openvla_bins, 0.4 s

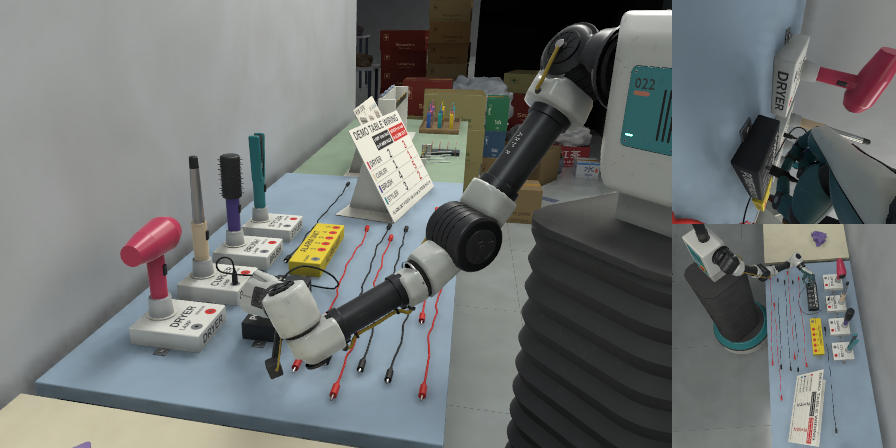R -110 152 1095, 30 13 94, -93 -15 32, 0, tips 17 35 106, 19 55 108, 7 45 63, -11 43 56, -22 42 51. Base. Camera 1379, 0 -94 -34

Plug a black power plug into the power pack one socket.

127 130 127 142 130 123 0 128 130 126 128 126 126 128 128 128 128 128 128 128 128 128 128 128 128
